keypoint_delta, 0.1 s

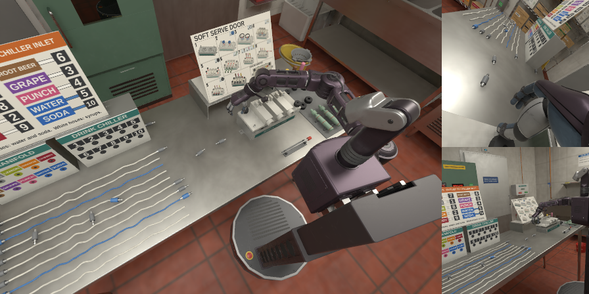R 105 776 665, 0 100 0, -97 0 -23, 38, tips 20 15 105, 20 65 105, 6 66 105, -9 34 55, -18 32 50. Base. Camera 1703, 3 86 52, 100 -4 0

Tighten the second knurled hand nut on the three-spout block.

R504501519494501500503501502t490503499i500500500m500500500r500500500l500500499
